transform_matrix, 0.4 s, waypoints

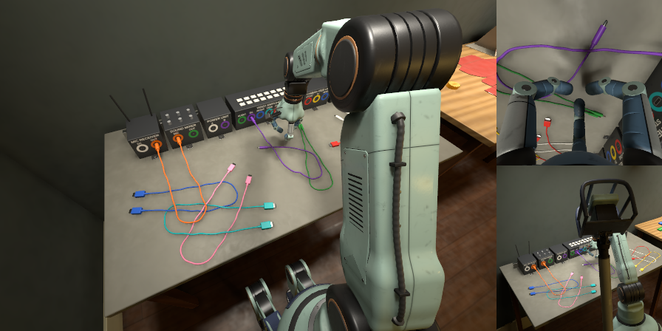R 496 -172 69, 0 0 -100, 93 -36 0, 22, tips 0 -19 133, 16 9 132, -17 10 133. Base. Camera 49 179 589, 56 -25 -79, -40 -91 0
matrix: 0.364 0.931 -0.001 0.496 0.931 -0.364 0.001 -0.172 0.001 -0.001 -1.000 0.069; gripper: 0.022; thumb: 0.000 -0.019 0.133; index: 0.016 0.009 0.132; middle: -0.017 0.010 0.133
base: 0.000 0.000 0.000

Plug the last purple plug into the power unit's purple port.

matrix: 0.375 0.927 -0.001 0.492 0.927 -0.375 0.000 -0.179 0.000 -0.001 -1.000 0.056; index: 0.017 0.010 0.132
